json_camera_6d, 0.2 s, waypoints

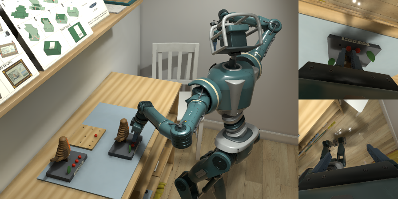R 438 -320 2027, -2 85 53, 68 -38 63, 110. L -73 201 1688, -26 78 57, -30 50 -81, 19. Base. Camera 1979, 2 -85 -53
{"right": {"position": [0.438, -0.320, 2.027], "rotation": [-0.732, -0.372, 0.570, 0.681, -0.376, 0.629], "gripper": 0.110}, "left": {"position": [-0.073, 0.201, 1.688], "rotation": [0.918, 0.384, -0.099, -0.297, 0.500, -0.813], "gripper": 0.019}, "base": [0.000, 0.000, 0.000]}

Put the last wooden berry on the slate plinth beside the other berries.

{"right": {"position": [0.438, -0.320, 2.027], "rotation": [-0.732, -0.372, 0.571, 0.681, -0.376, 0.628], "gripper": 0.110}, "left": {"position": [-0.074, 0.157, 1.661], "rotation": [0.918, 0.384, -0.099, -0.297, 0.500, -0.814], "gripper": 0.019}, "base": [0.000, 0.000, 0.000]}
